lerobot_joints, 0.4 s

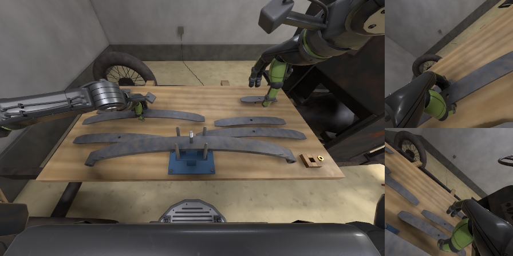R joints 122 55 -81 128 92 -95 72, 377 -177 262, -1 0 -100, 100 2 -1, 65, tips 15 7 124, 24 87 125, 6 87 125, -10 40 66, -22 39 59. L joints 95 57 -98 123 51 -73 77, 483 211 65, 6 0 -100, -100 -6 -6, 27, tips 15 -25 124, 24 -70 125, 6 -65 125, -10 -41 58, -21 -40 53. Torso joints 306. Base. Head 0 52. Camera 98 0 467, 61 0 -79, 0 -100 0
{"right_j1.pos": 122.3, "right_j2.pos": 55.1, "right_j3.pos": -80.9, "right_j4.pos": 128.2, "right_j5.pos": 91.5, "right_j6.pos": -95.1, "right_j7.pos": 72.2, "right_grip.pos": 67, "right_thumb_x.pos": 15.1, "right_thumb_y.pos": 7.2, "right_thumb_z.pos": 124.5, "right_index_x.pos": 24.1, "right_index_y.pos": 86.8, "right_index_z.pos": 125.3, "right_middle_x.pos": 5.9, "right_middle_y.pos": 86.9, "right_middle_z.pos": 125.3, "right_ring_x.pos": -9.9, "right_ring_y.pos": 40.4, "right_ring_z.pos": 65.6, "right_little_x.pos": -21.8, "right_little_y.pos": 38.6, "right_little_z.pos": 59.3, "left_j1.pos": 94.9, "left_j2.pos": 57.5, "left_j3.pos": -97.6, "left_j4.pos": 123.3, "left_j5.pos": 51.1, "left_j6.pos": -73.3, "left_j7.pos": 76.6, "left_grip.pos": 28, "left_thumb_x.pos": 15.1, "left_thumb_y.pos": -25.3, "left_thumb_z.pos": 123.7, "left_index_x.pos": 24.2, "left_index_y.pos": -69.7, "left_index_z.pos": 125.3, "left_middle_x.pos": 6.2, "left_middle_y.pos": -64.6, "left_middle_z.pos": 125.2, "left_ring_x.pos": -9.5, "left_ring_y.pos": -40.9, "left_ring_z.pos": 57.9, "left_little_x.pos": -21.3, "left_little_y.pos": -40.3, "left_little_z.pos": 53.0, "t1.pos": 305.7, "forward.pos": 0.0, "left.pos": 0.0, "turn_left.pos": 0.0, "pan.pos": -0.2, "tilt.pos": 52.0}

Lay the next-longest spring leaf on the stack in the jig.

{"right_j1.pos": 120.1, "right_j2.pos": 64.3, "right_j3.pos": -79.6, "right_j4.pos": 120.4, "right_j5.pos": 89.9, "right_j6.pos": -94.7, "right_j7.pos": 54.9, "right_grip.pos": 67, "right_thumb_x.pos": 14.9, "right_thumb_y.pos": 6.8, "right_thumb_z.pos": 124.5, "right_index_x.pos": 24.1, "right_index_y.pos": 86.6, "right_index_z.pos": 125.3, "right_middle_x.pos": 5.9, "right_middle_y.pos": 86.7, "right_middle_z.pos": 125.3, "right_ring_x.pos": -9.8, "right_ring_y.pos": 40.2, "right_ring_z.pos": 65.0, "right_little_x.pos": -21.6, "right_little_y.pos": 38.6, "right_little_z.pos": 59.3, "left_j1.pos": 95.6, "left_j2.pos": 57.6, "left_j3.pos": -97.0, "left_j4.pos": 123.3, "left_j5.pos": 52.2, "left_j6.pos": -73.9, "left_j7.pos": 76.0, "left_grip.pos": 13, "left_thumb_x.pos": 16.2, "left_thumb_y.pos": -39.5, "left_thumb_z.pos": 120.1, "left_index_x.pos": 23.3, "left_index_y.pos": -61.8, "left_index_z.pos": 123.8, "left_middle_x.pos": 6.1, "left_middle_y.pos": -57.2, "left_middle_z.pos": 122.1, "left_ring_x.pos": -10.5, "left_ring_y.pos": -42.1, "left_ring_z.pos": 56.6, "left_little_x.pos": -21.4, "left_little_y.pos": -41.4, "left_little_z.pos": 50.7, "t1.pos": 305.8, "forward.pos": 0.0, "left.pos": 0.0, "turn_left.pos": 0.0, "pan.pos": -0.2, "tilt.pos": 52.0}
